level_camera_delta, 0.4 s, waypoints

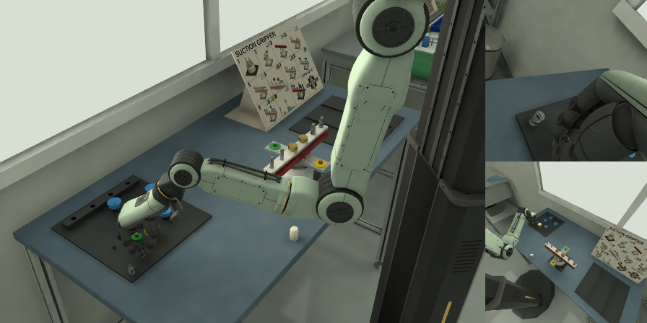R -252 869 874, 0 100 0, -100 0 4, 6, tips 19 43 149, 31 68 151, 8 70 150, -13 49 73. Base. Camera 916, 0 57 82, 100 1 0

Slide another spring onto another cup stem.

R515422521500510500494t501503499i499499499m500499500r500500501 B500500500
